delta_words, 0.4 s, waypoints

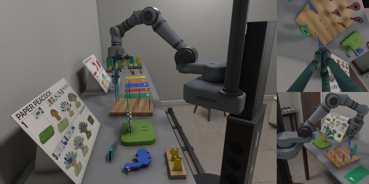R -152 294 1089, -8 94 -34, 99 5 -9, 8. Base. Camera 476, -1 32 95, 100 4 0

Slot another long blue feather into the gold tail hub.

R right 30 up 42 near 153 tipaway 14 ccw 2 tipright 1 close 2 B500500500
